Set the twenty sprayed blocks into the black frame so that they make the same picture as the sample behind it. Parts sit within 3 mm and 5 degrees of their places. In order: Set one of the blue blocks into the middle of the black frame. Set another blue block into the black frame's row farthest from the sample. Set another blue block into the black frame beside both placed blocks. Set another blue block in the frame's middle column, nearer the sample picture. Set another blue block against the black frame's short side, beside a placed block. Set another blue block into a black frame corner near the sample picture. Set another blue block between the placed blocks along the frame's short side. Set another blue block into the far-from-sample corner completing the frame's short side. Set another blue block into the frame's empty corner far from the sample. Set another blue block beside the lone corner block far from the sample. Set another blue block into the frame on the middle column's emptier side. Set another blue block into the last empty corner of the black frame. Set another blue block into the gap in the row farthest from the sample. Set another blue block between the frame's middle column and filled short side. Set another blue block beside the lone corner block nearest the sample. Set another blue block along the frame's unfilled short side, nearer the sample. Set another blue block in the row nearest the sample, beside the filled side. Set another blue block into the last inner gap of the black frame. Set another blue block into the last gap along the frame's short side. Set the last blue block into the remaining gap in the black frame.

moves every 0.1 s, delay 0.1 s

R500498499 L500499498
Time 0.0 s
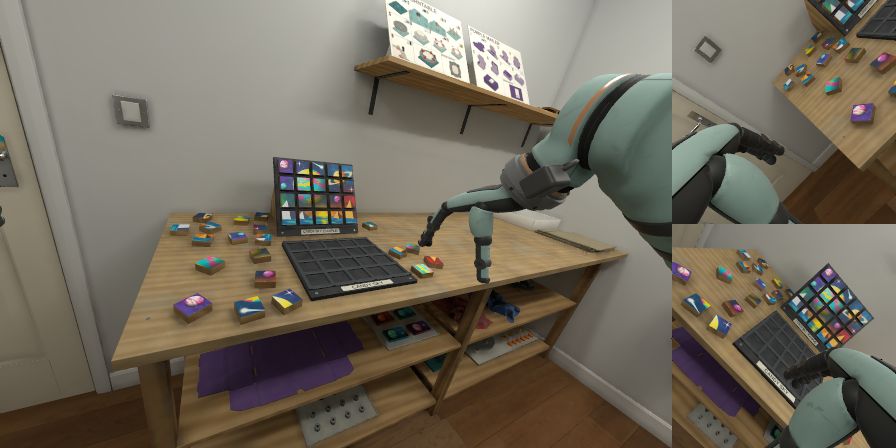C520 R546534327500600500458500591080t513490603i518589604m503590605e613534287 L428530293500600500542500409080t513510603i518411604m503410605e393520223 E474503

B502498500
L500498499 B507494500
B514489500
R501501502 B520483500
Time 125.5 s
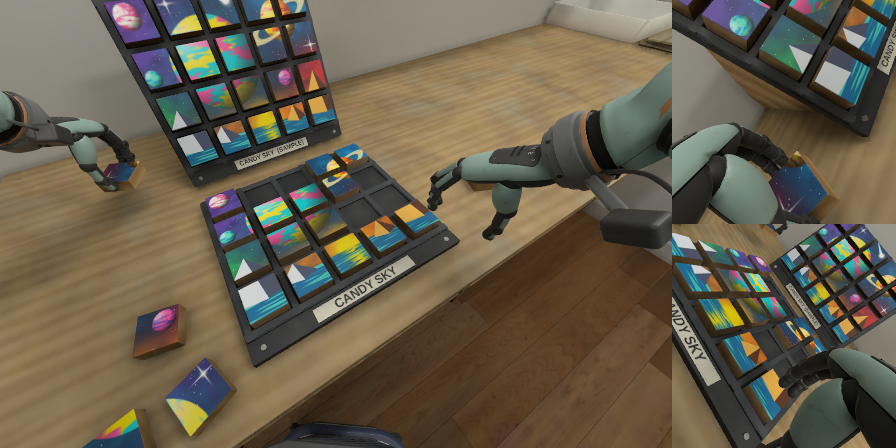C552 R539563301500600500428500570061t513502605i518576605m503576606e622537256 L409565327500600500505500400045t513491605i518434605m503434606e371523239 E504532

L492496446499518499500
L493496450499514499500
L494497458499509500500
L495497468499506500500
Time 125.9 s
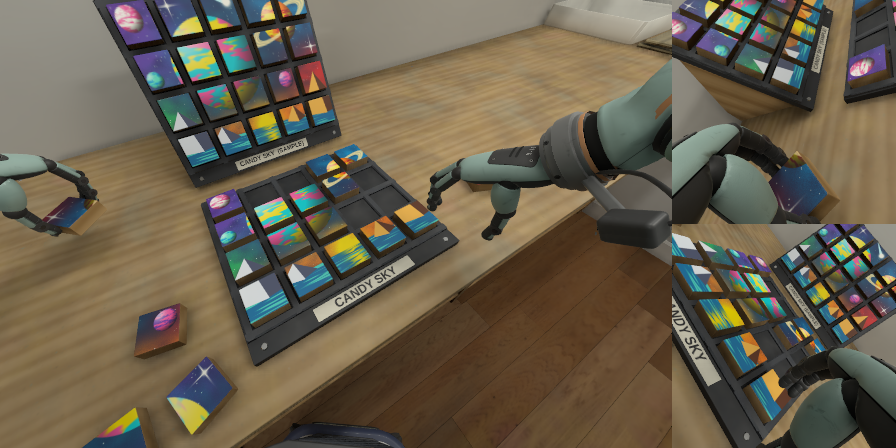C552 R539563302500600500428500570061t513502605i518576605m503576606e622538256 L405563302500600501475501403045t513491605i518434605m503434606e373520208 E504532

L497498480
L498499489
L499499495
hold
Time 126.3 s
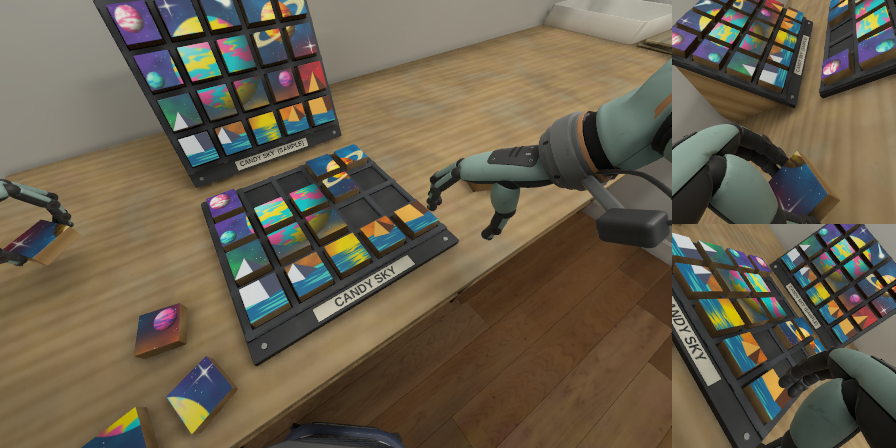C552 R539563302500600500428500570061t513502605i518576605m503576606e621538256 L403563295500600501472501404045t513491605i518434605m503434606e374520202 E504532

L500498498499500500500
hold
L501498499
hold
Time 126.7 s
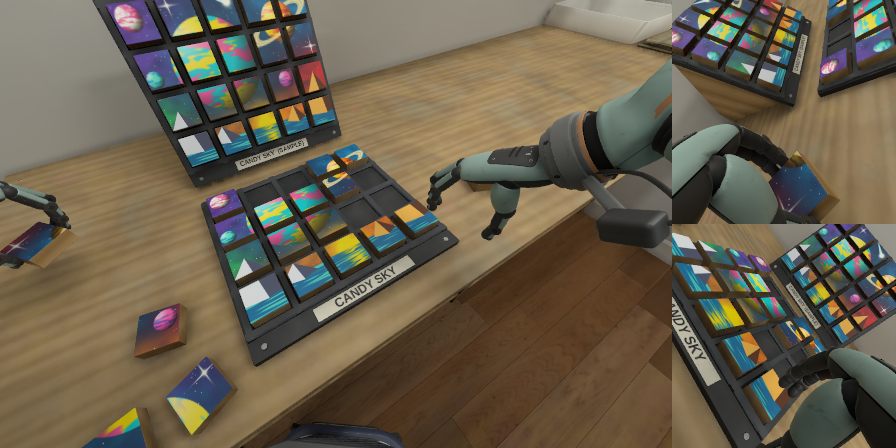C552 R539563302500600500428500570061t513502605i518576605m503576606e622538256 L403563294500600500472500404045t513491605i518434605m503434606e374520202 E504532

hold
Lt500482497 B502495504
B505488511
B509479518
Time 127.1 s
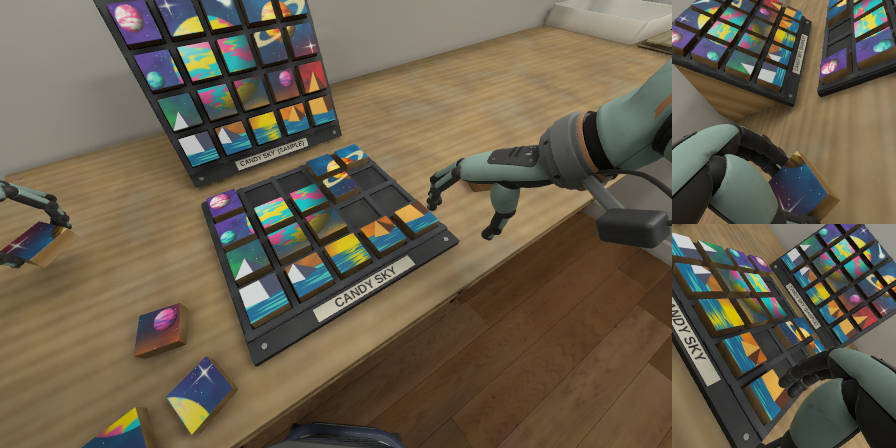C552 R540563302501600501428500570061t513502605i518576605m503576606e623538258 L404563295500600500472500404045t513491604i518434605m503434606e376520202 E504532

B513471525
B516463533
B519457539
B522451543
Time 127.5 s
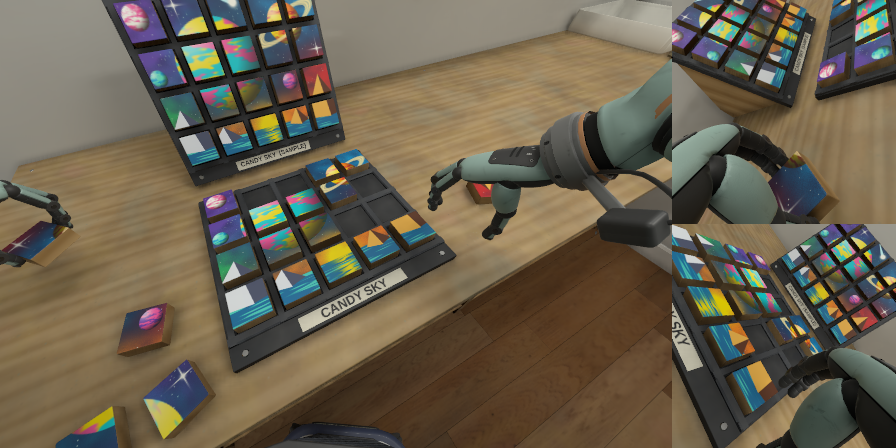C552 R540563302500600500428500570061t513502605i518576605m503576606e624538259 L404563295500600500472500404045t512491604i518434605m503434606e377520202 E504532

B524447548
B526443551
B528440553
B529439555
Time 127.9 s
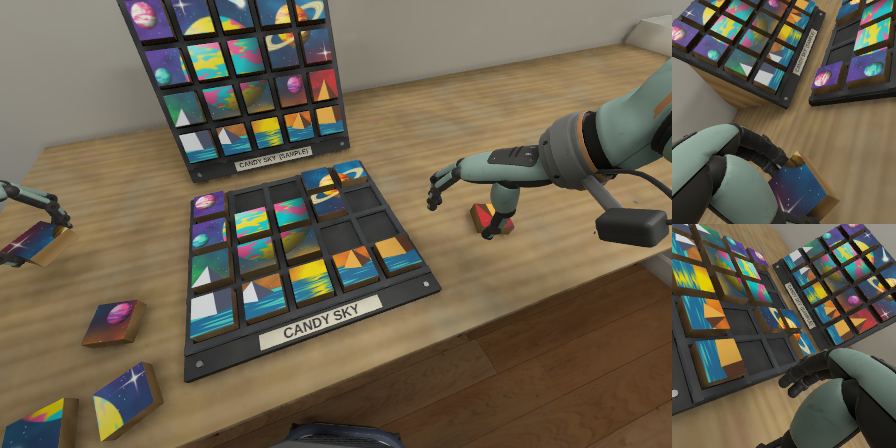C552 R540563302500600500428500570061t513502605i518576605m503576606e624538261 L404563295500600500472500404045t512491604i518434605m503434606e378520202 E504532

B529439555
B528440554
B527443552
B525446549
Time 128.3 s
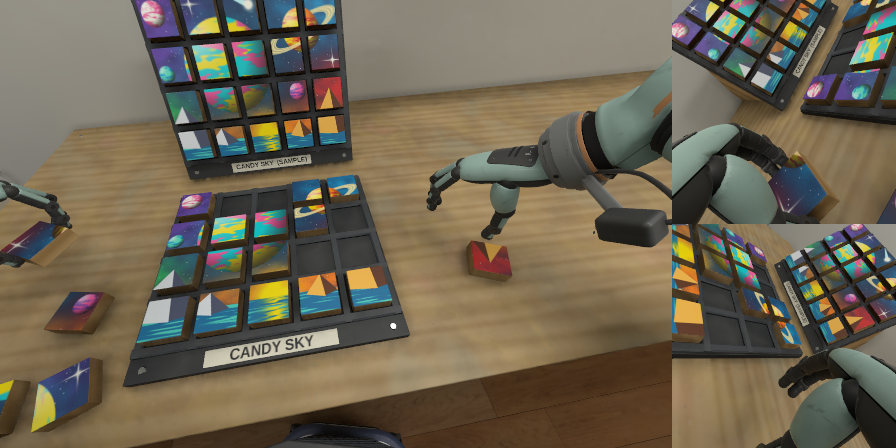C552 R539563302500600500428500570061t513502605i518576605m503576606e623538260 L403563295500600500472500404045t512491604i518434605m503434606e376520201 E504532

B523450545
B520456540
B517462534
B513469527
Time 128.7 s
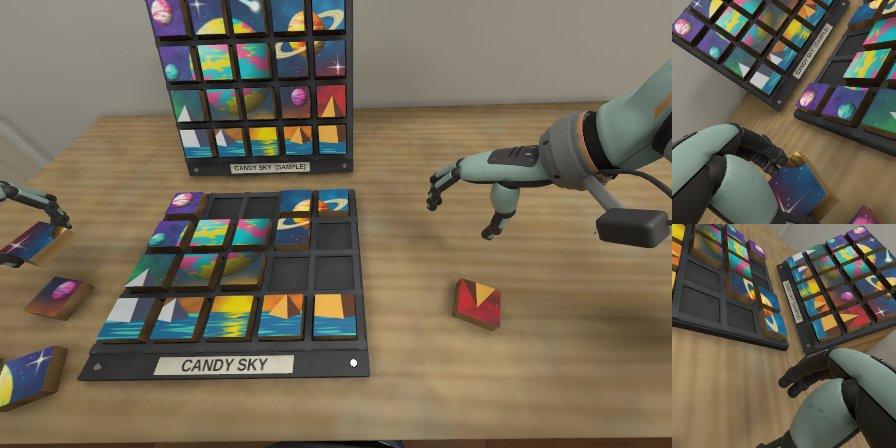C552 R539563301500600500428500570061t513502605i518576605m503576606e622538258 L403563294500600500472499404045t512491604i518434605m503434606e375520201 E504532

B510477520
B506486513
B502494506
hold
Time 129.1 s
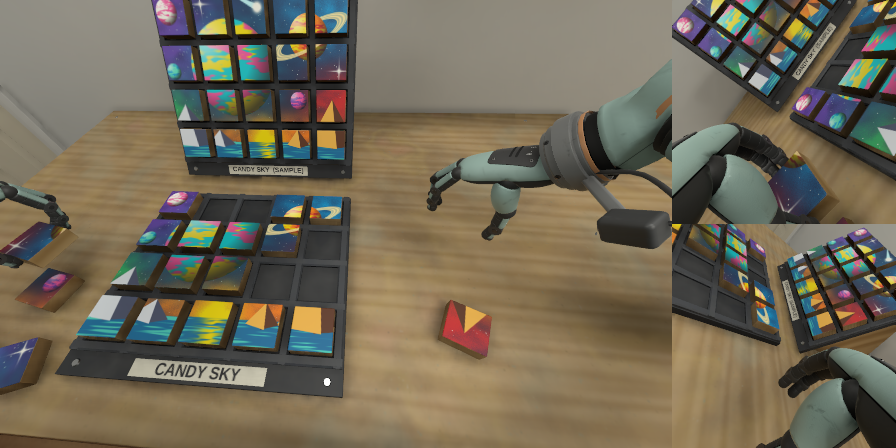C552 R539563301500600500428500570061t513502605i518576605m503576606e620538256 L403563294500600500472499404045t512491604i518434605m503434606e373520202 E504532

hold
hold
hold
hold
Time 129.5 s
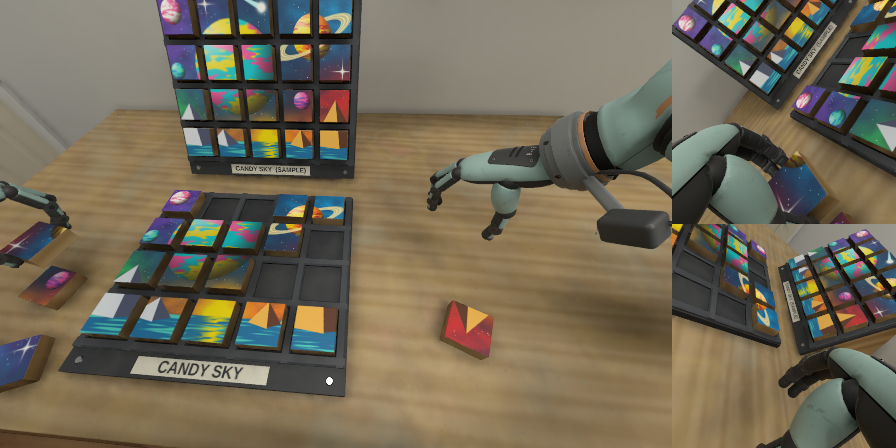C552 R539563302500600500428500570061t513502605i518576605m503576606e622538256 L403563295500600500472500404045t512491604i518434605m503434606e374520203 E504532

hold
hold
hold
R500496499 L500496499e500494502
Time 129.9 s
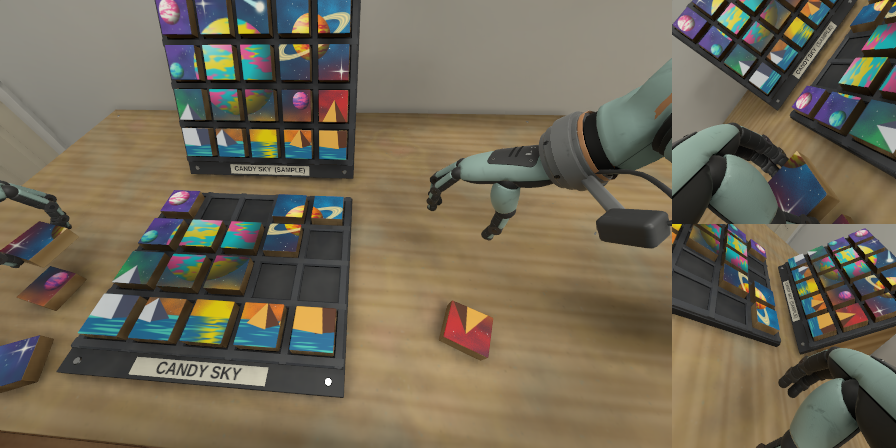C552 R539563302500600500428500570061t513502605i518576605m503576606e621538256 L403563294500600500472500404045t512491604i518434605m503434606e374520202 E504532

R501491498e499492498 L500491498e502484501
R501486497501500500500e499486496 L501485497501500500500e502476500
R500482497e498482495 L501481497e500472501
R500478498e497478494 L500479498e499469503
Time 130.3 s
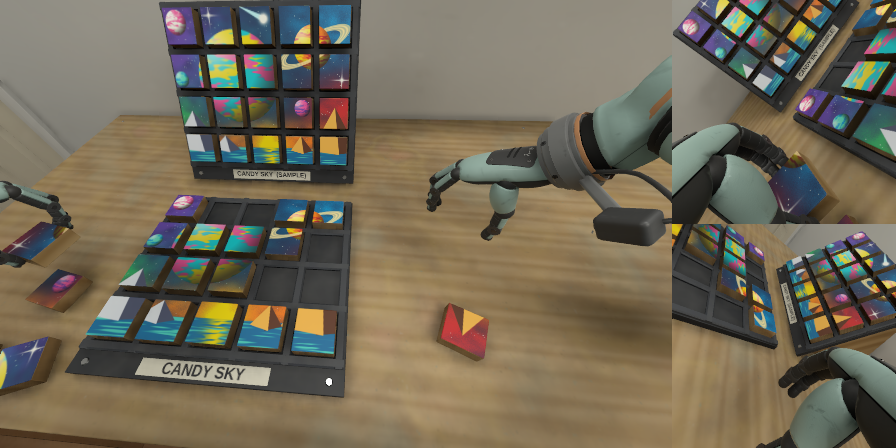C551 R540564304500600501428499570061t513502605i518576605m503576606e621536257 L404563297500600500472500404045t512491604i518434605m503434606e375516204 E504532

R500476499e497477494 L500476499e498469504
R500473499e496476495 L500473499e498470503
R501476499e497477494 L501476499e498472503
R501480499e497479495 L501479499501500500500e497475503
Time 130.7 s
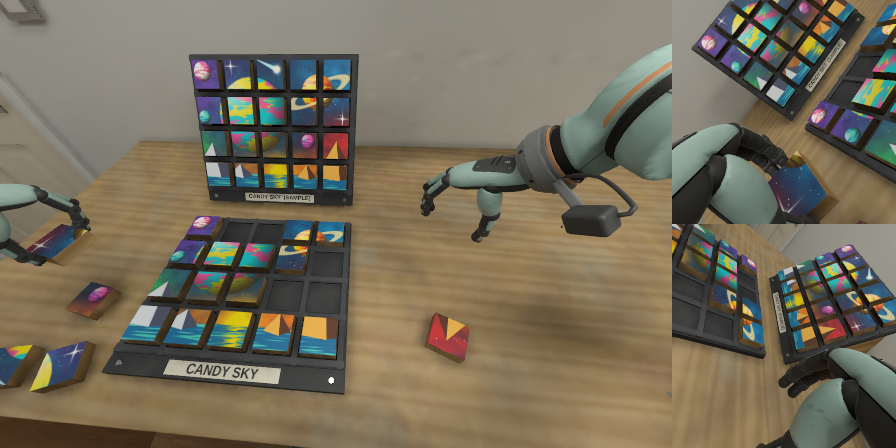C547 R540565311500600501428499570061t513502605i518576605m503576606e621538261 L404565304500600500471500404045t512491604i518434605m503434606e375515212 E504532

R501479499e497479495 L500478499e497476503
R500479499e497479495 L500479499e496477504
R500480499501500500500e497479495 L500480499e496477504
R501479499e497479495 L500478499e497477504
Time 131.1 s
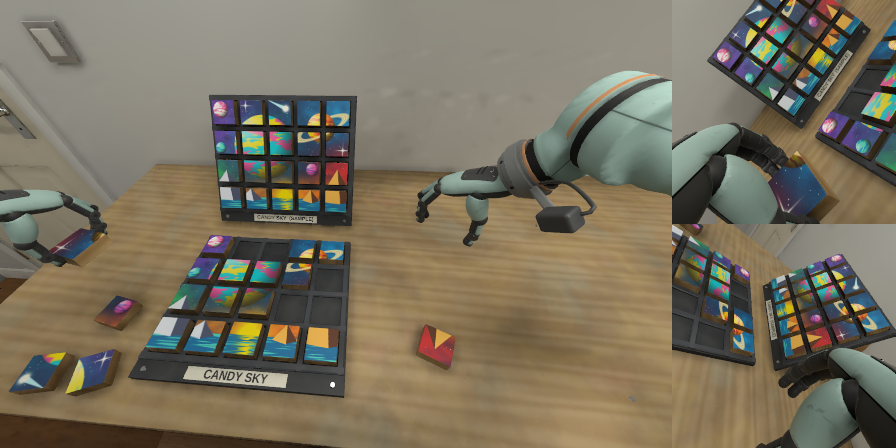C544 R541569318500600501429499570061t513502605i518576605m503576606e620540266 L405569311500600501471501404045t512491604i518434605m503434606e374517219 E504532

R501478499e497479496 L501477499e497478504
R500478499e496479497 L501477499e497479504
R500479500e496479497 L500479499e497480504
R501479500e497479496 L500479499e497481504
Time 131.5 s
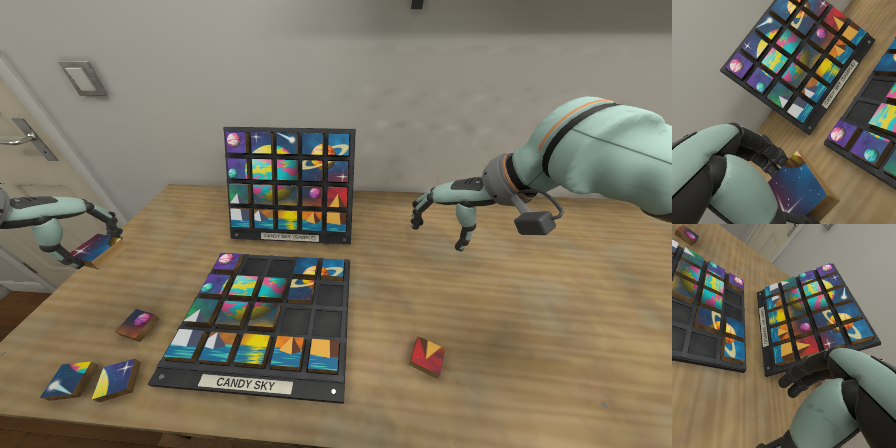C541 R541571324500600502429499570061t513502605i518576605m503576606e619542270 L405571318500600501471501404045t512491604i518434605m503434606e374519226 E504532

R501480499500500500500e497480496 L501479499e497481504
R501479499e497480497 L501479499e497481504
R501478499e497479497 L501478499e497481504
R500477499e497478497 L500476499e498481503
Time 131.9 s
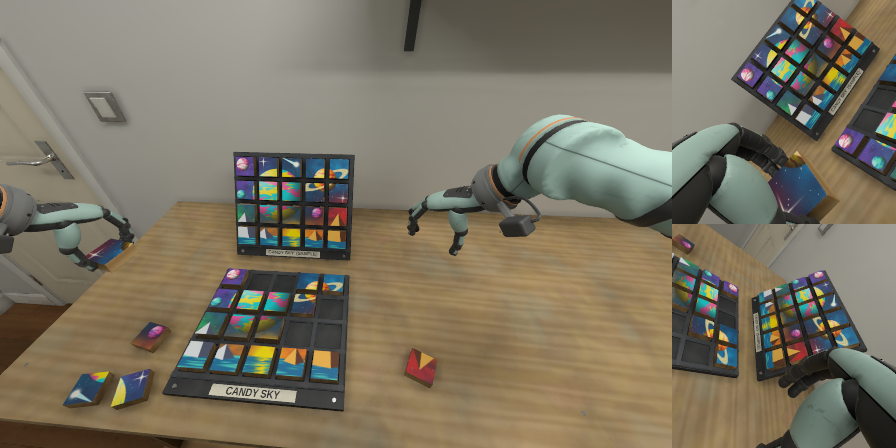C539 R542573330500600501429499570061t513502605i518576605m503576606e618544273 L406574324500600501471501404045t512491604i518434605m503434606e373521233 E504532

R500479499e497479497 L500479499e498482503
R501479499e497480498 L501479499e498482504
R501478500e497479498 L501478499499500500500t501483498m500508497e498482504
R501480499e497480498 L500480499e498483504
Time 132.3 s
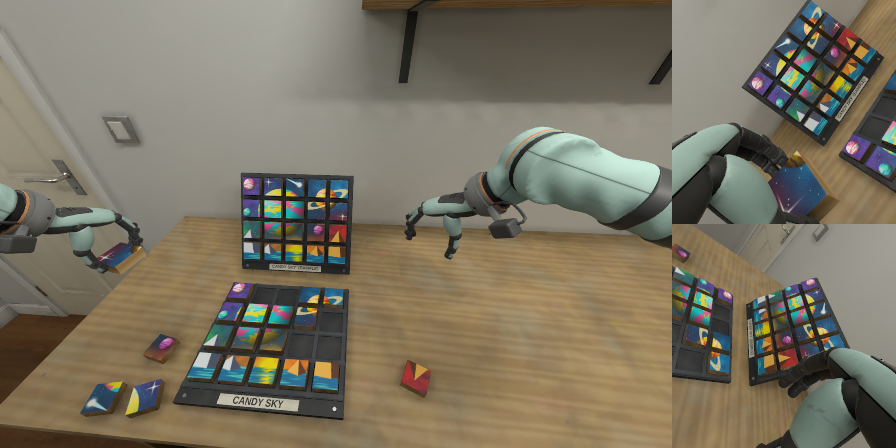C537 R542575335500600501429499570061t513502605i518576605m503576606e618545277 L406575328500600501471501404045t512491604i518434605m503434606e372523238 E504532

R501480499e497480498 L501480500e498483503
R500480499499500500500e497480498 L501478500e498482502
R500480499e497480499 L501479499e498482502
R501481499e498480498 L500481499e498482502
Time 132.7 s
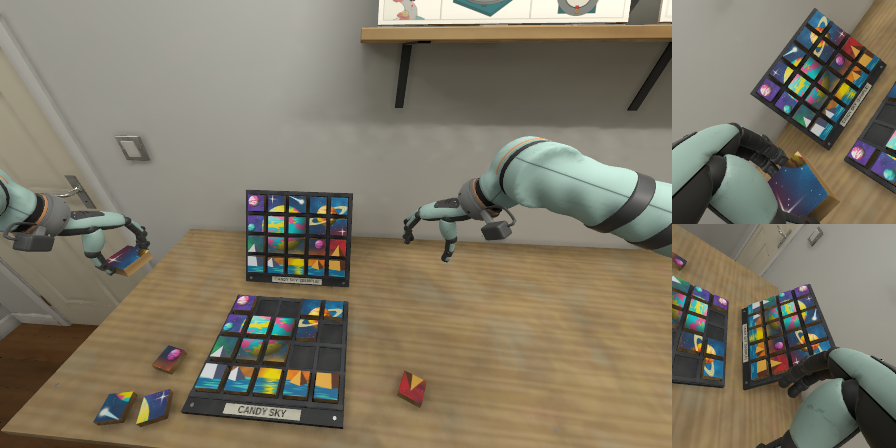C535 R542576339500600500429500570061t513502605i518576605m503576606e617546279 L407576333500600500471500404045t512491604i518434605m503434605e372526243 E504532

R501484499e499482498 L500484499e498482502
R501489499e499487499 L501488499e499487503
R501493499e499493500 L501493499e500494502
R501497500 Le500500501
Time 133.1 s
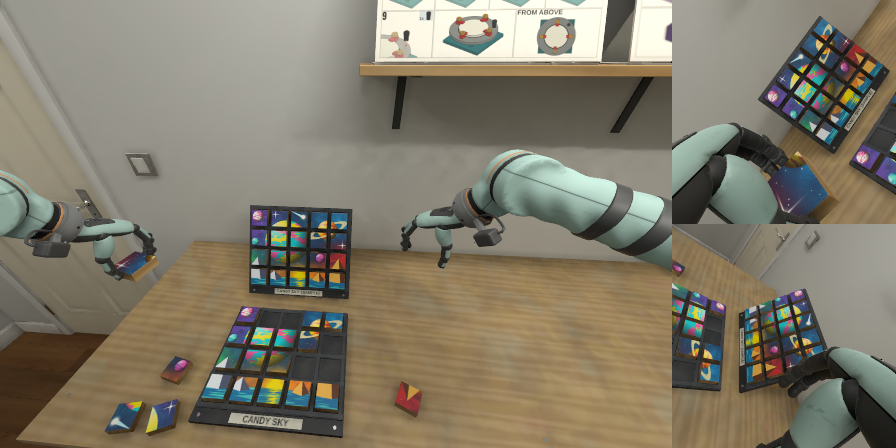C534 R543580341500600500429500570061t513502605i518576605m503576606e617549281 L407580335500600500471500404045t512491604i518434605m503434605e372528246 E504532

hold
hold
hold
hold
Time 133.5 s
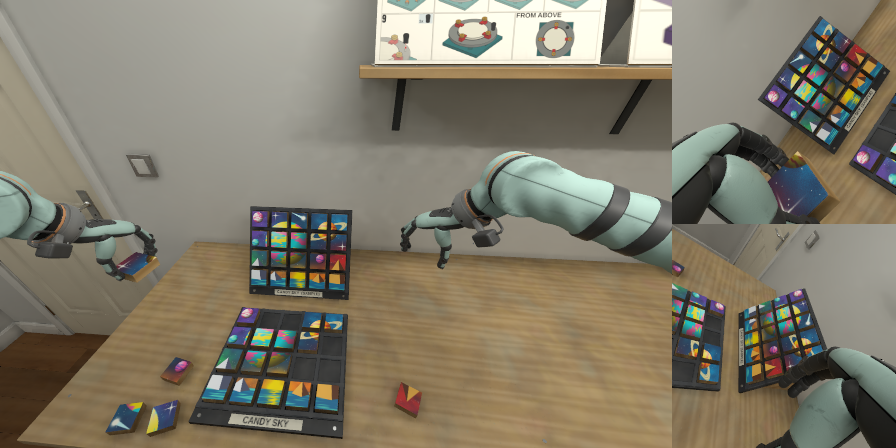C534 R543580342501600500429500570061t513502605i518576605m503576606e617549281 L407580335500600500471500404045t512491604i518434605m503434605e372528245 E504532

L502498495500502500500
L503500492500505500500
L507503484500510500500
L511506475500517500500
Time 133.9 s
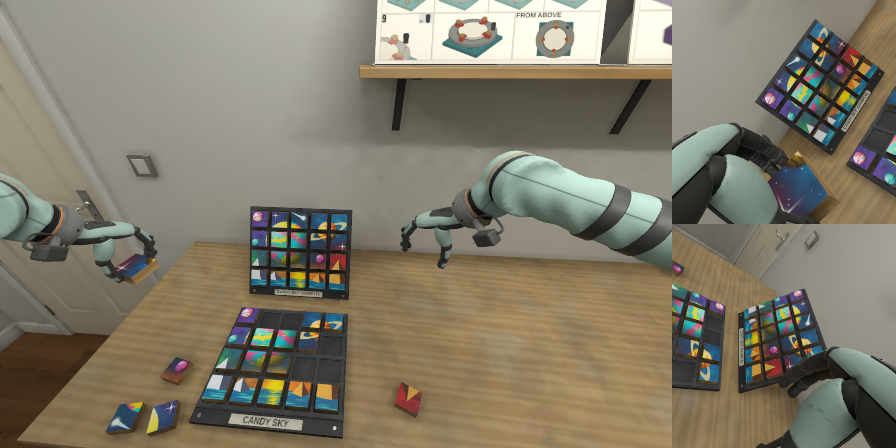C534 R543579342501600500429500570061t513502605i518576605m503576606e617549281 L408580333500600500466500406045t512491604i518434605m503434605e372527243 E504532

L515510465500525500500
L519514459500531500500
L522517456500536500500
L524519456499540500500
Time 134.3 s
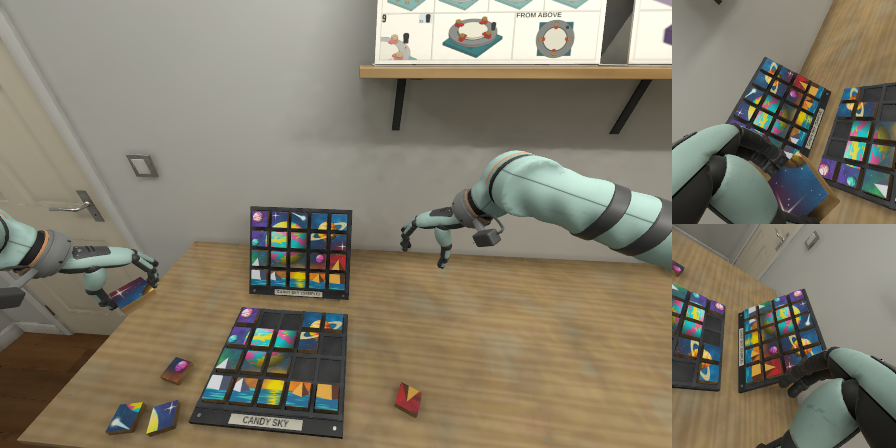C534 R543579342500600500429500570061t513502605i518576605m503576606e617549281 L415586318499600500432500427045t512491604i518434605m503434605e374524235 E504532

L526520459499542500500m501507499
L527520462499543500500
L528521466499544499500
L528521471499544499500
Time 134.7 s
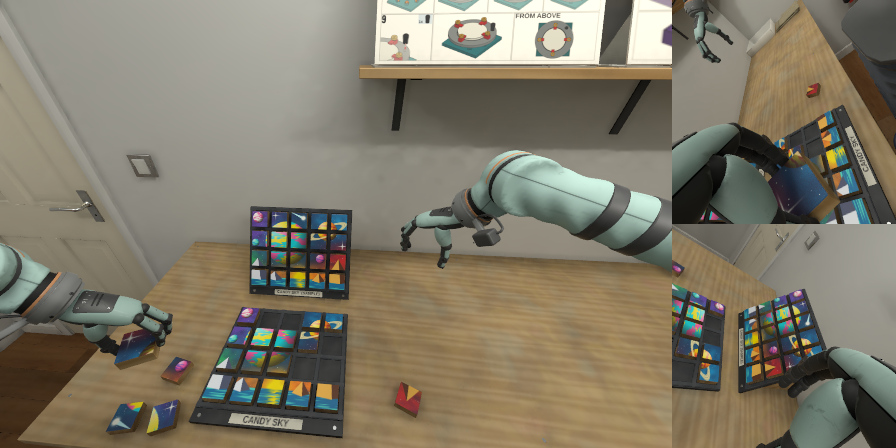C534 R543579342501600500429500570061t513502605i518576605m503576606e617549281 L426596301499600501402499482045t512491604i518434605m504434605e372527240 E504532

L529521476499544500500
L529520480500543500500
L530520485500543500500
L530520490500543500500
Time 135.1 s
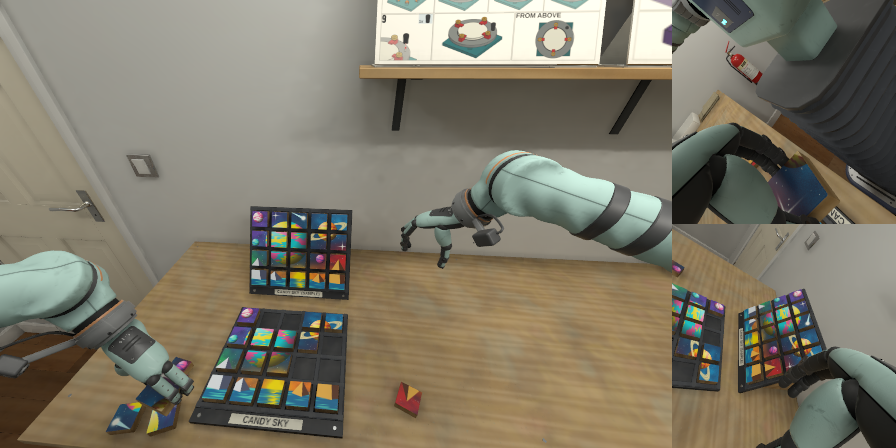C534 R543579342501600500429500570061t513502605i518576605m503576606e617549281 L438606291500600500412500547045t512491604i518434605m504434605e371540261 E504532

L530520495500542500500
L530520499500542500500
L531520504500542500500e541533562
L531521509501542500500e550526558
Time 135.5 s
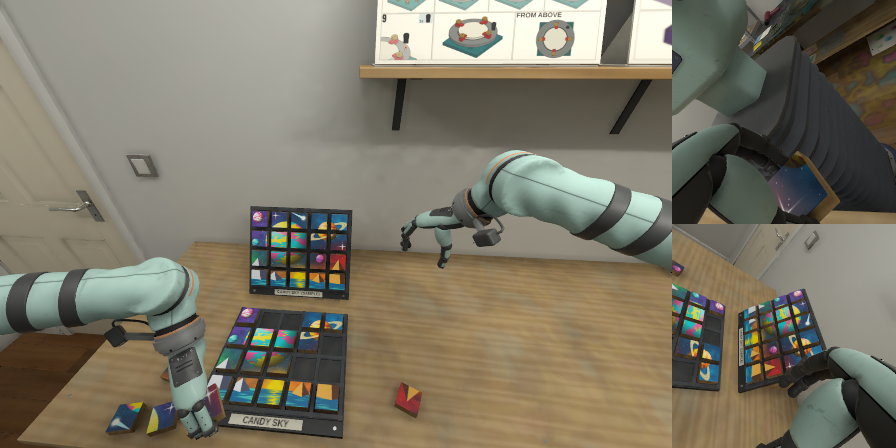C534 R543579342501600500429500570061t513502605i518576605m503576606e617549281 L450615289500600500452500588045t512491604i518434605m504434605e379553281 E504532

L532520514501543500500e554523551
L532520518500543500500
L532520523501542500500
L532520527501542499500
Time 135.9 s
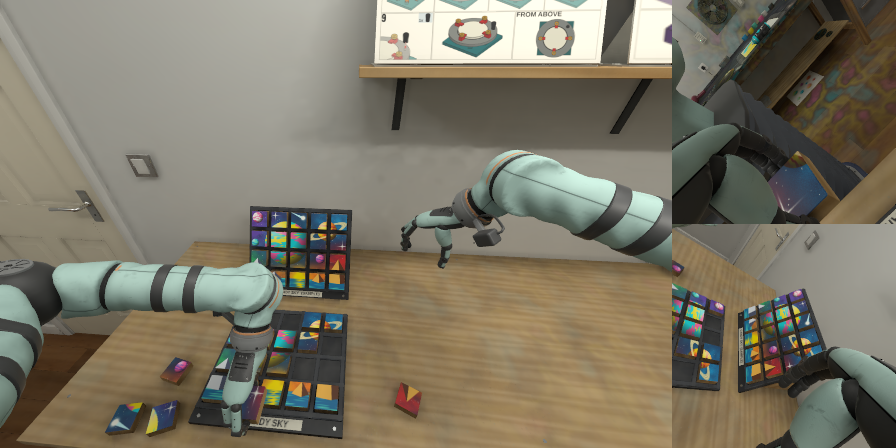C534 R543579341501600500429500570061t513502605i518576605m503576606e616548281 L465626297500600499525501597045t512491604i518434605m504434605e409566307 E504532

L532520533501542499500t502482498
L532521538501543500500
L533521542501543500500
L533520546501542499500e552515500
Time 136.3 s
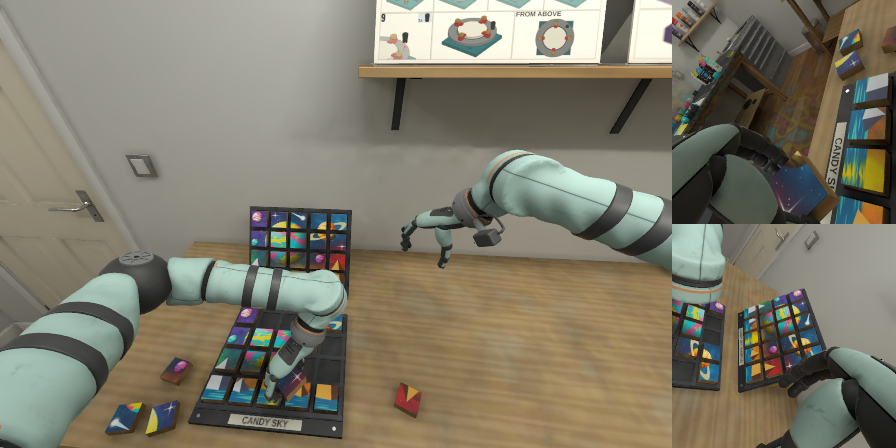C534 R543579341500600500429500570061t513502605i518576605m503576606e616548281 L480636313499600499579501561045t513491604i518434605m504434605e436571314 E504532

L530521548501539498500e546515496
L527521547502536498500e538522491
L522520540502529499500e530525488
L515519531502522499500e523523488
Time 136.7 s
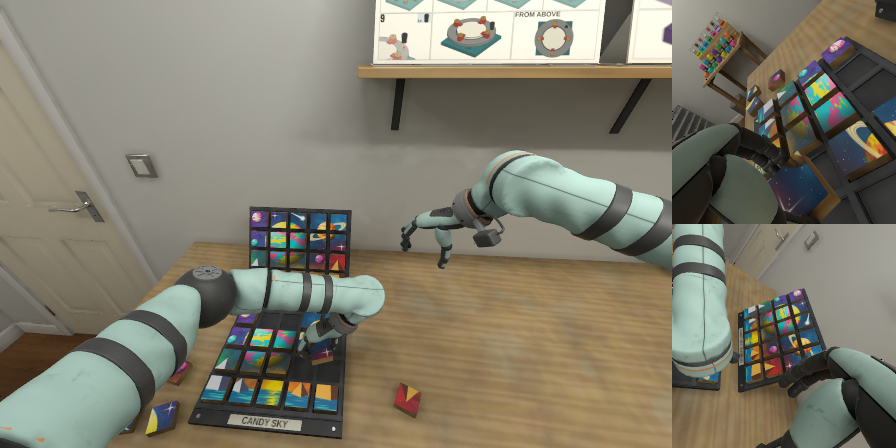C534 R543579341500600500429500570061t513502605i518576605m503576606e616548281 L492645332500600498599501514045t513491604i518434605m504434605e451577312 E504532

L508517520502514499500
L503514510502507499500
L500510504
L498506500
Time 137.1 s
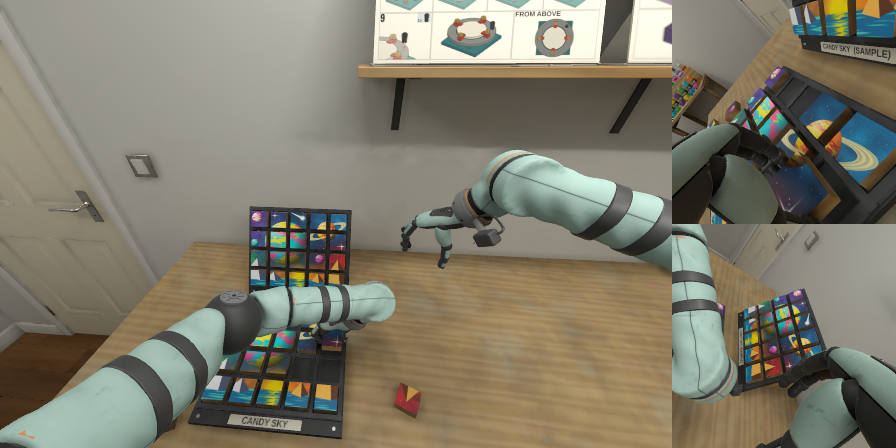C534 R543579341500600500429500570061t513502605i518576605m503576606e616548281 L497653342499600499599501489045t513491604i518434605m504434605e460586306 E504532

L498502499
L498500499
hold
hold
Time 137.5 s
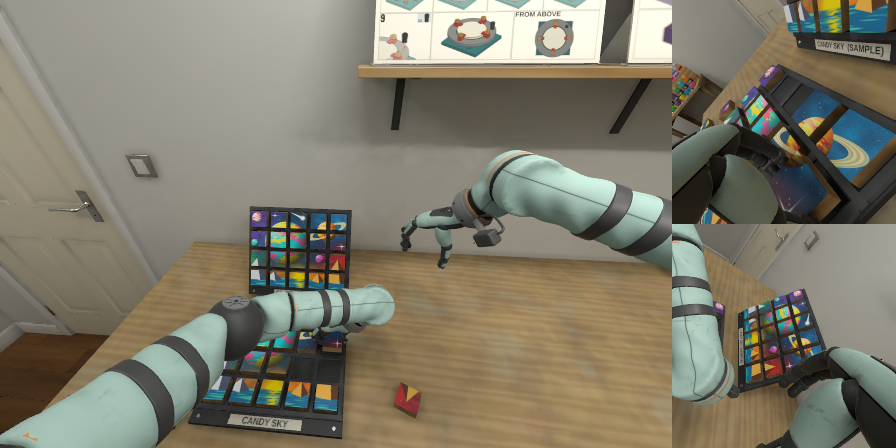C534 R543579341500600500429500570061t513502605i518576605m503576606e616548281 L497655342500600500599500490045t513491604i518434605m504434605e460587306 E504532

hold
hold
L498498499
L497498499
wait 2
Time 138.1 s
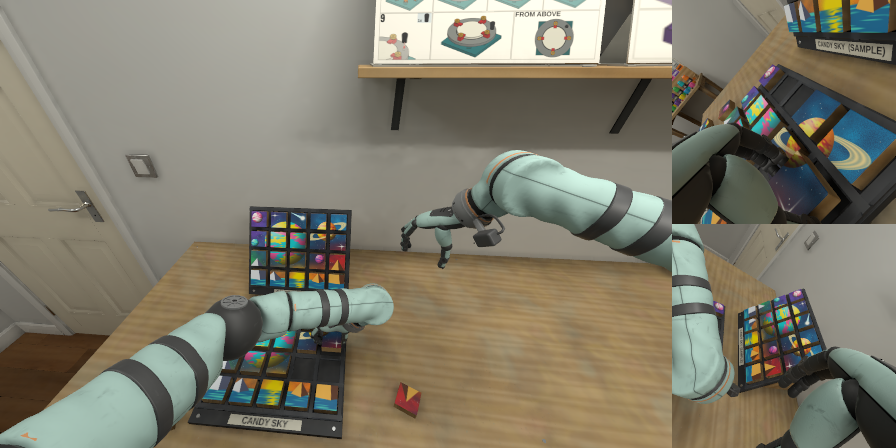C534 R543579341500600500429500570061t513502605i518576605m503576606e616548281 L497655342500600500599500490045t513491604i518434605m504434605e459587306 E504532

hold
L498503498
L497507498500501500500
L498507499
L499506499t500487499i500508499m500505499
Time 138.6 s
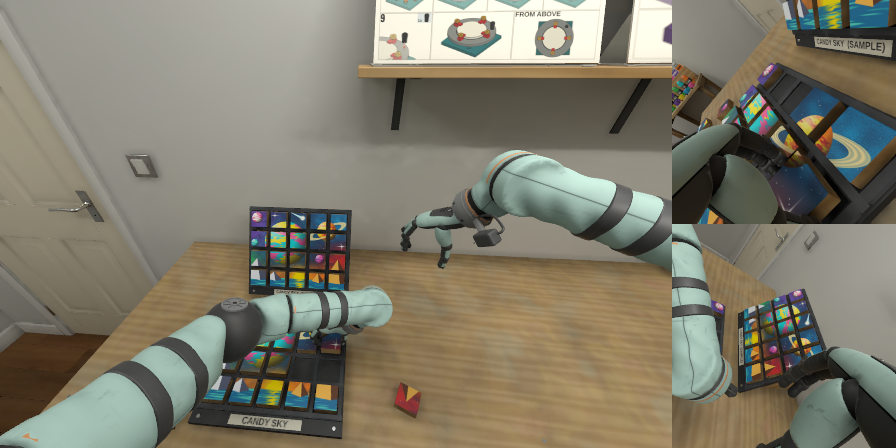C534 R543579341500600500429500570061t513502605i518576605m503576606e616548281 L496657342500600500599500489045t513491604i518434605m504434605e460588305 E504532

L499504499t500495500i500503500m500502500
L498503499t500501500i500499500m500499500
Li500498500m500498500
Lt500501500i500498500m500497500
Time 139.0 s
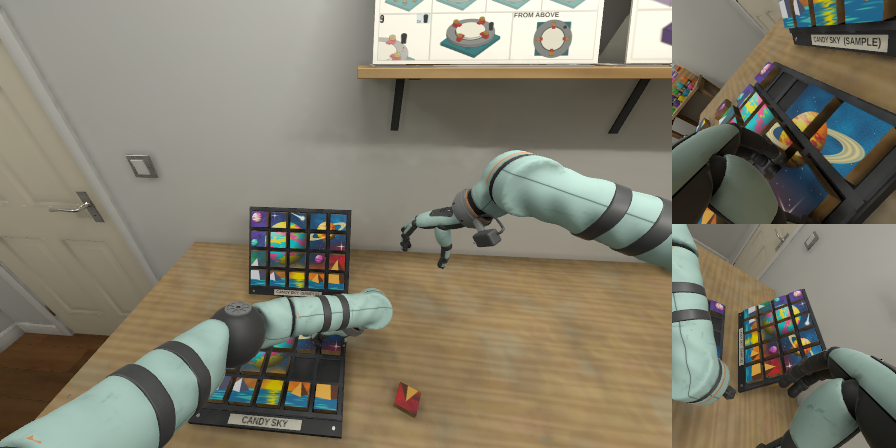C534 R542579341500600500429500570061t513502605i518576605m503576606e616549281 L496658343499600500599501489047t513494604i518433605m504434605e460589305 E504532

L498502499t500501500i500497500m500496501
L498500499i500498500
L497497499m500495501
L497492499m500495501
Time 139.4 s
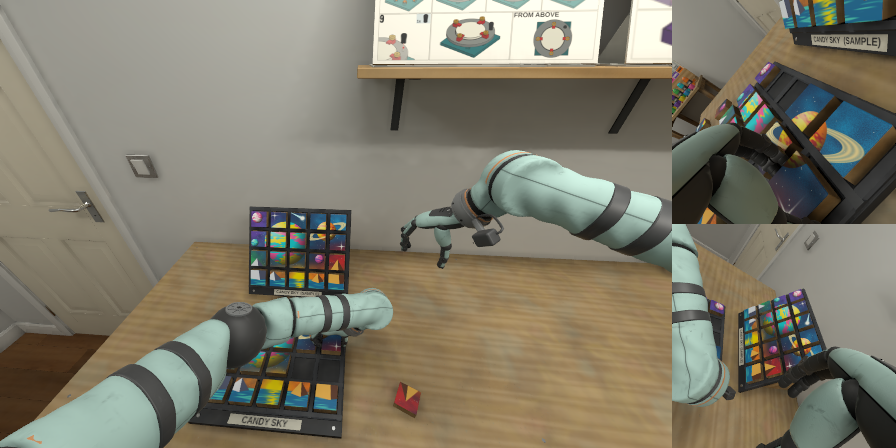C534 R542579341500600500429500570061t513502605i518576605m503576606e615548281 L496658343499600500599501489050t513495604i518430605m504433605e460589305 E504532

L498486499m500494501
L498482498t500499500i500499500
L496481497500498499500m500499500
L492483495500495499500t500502500i500496500m500498499
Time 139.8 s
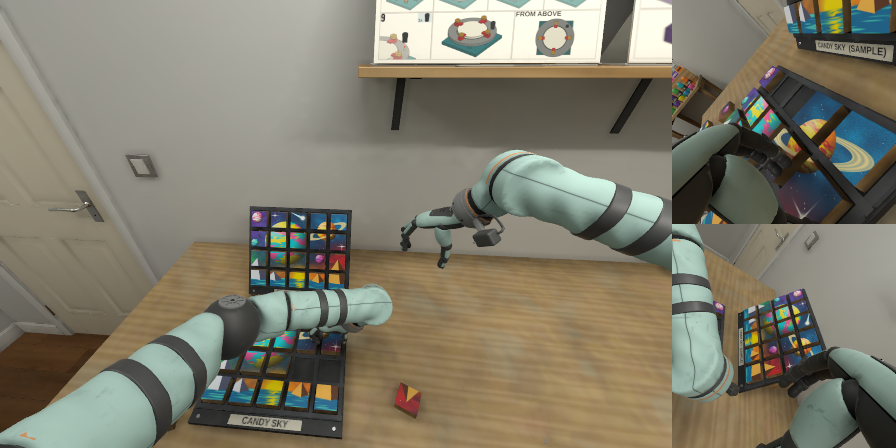C534 R543579341500600500429500570061t513502605i518576605m503576606e616548281 L496654342500600500599500489053t513495604i518430605m504428606e458586307 E504532

L482487492500489500500t500504500i500494500m500496499
L471490488499483500500
L460494482499476500500
L450498478499469500500
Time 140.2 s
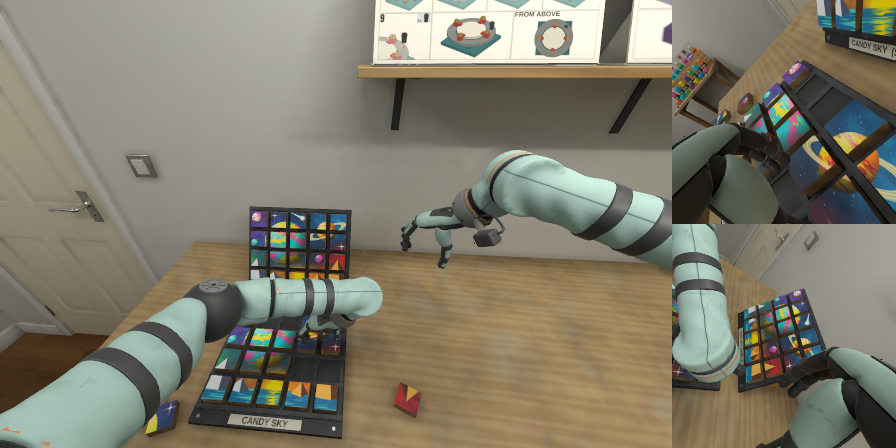C534 R543579341500600500429500570061t513502605i518576605m503576606e616548281 L486648338501600500600499509061t513498604i518424606m504424605e445579312 E504532

L443499475499466500500
L441499474499464500500
L440499473499463501500
L440499473499463501500
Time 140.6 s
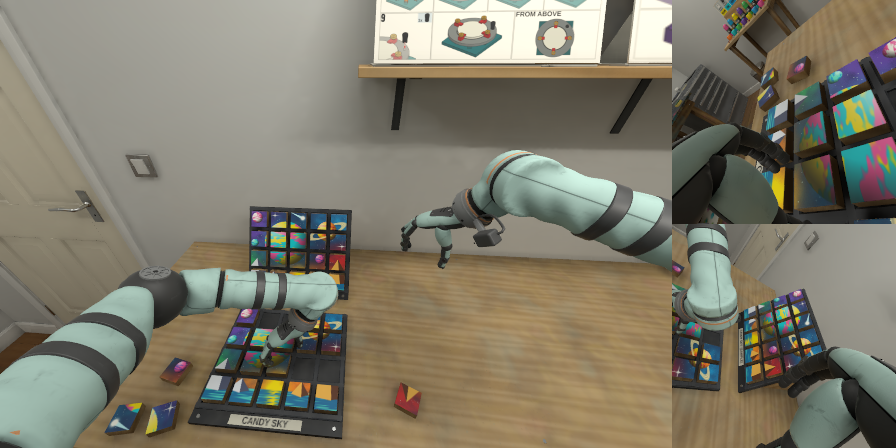C534 R543579341500600500429500570061t513502605i518576605m503576606e616548280 L463648328501600501582499558061t513498604i518424605m504424605e420574310 E504532

L441500473499463500500
L441500474499463500500
L440499474499463500500
L441499473499464500500
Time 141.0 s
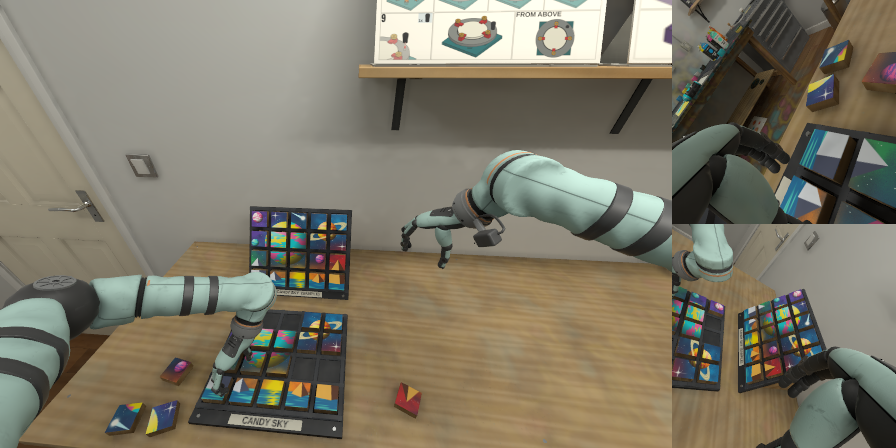C534 R543579341500600500429500570061t513502605i518576605m503576606e616548281 L437648316501600501538499592061t513498604i518424605m504424605e394570296 E504532

L444501475499466500500
L448504477499468500500
L457508480500473501500
L468511485500480501500
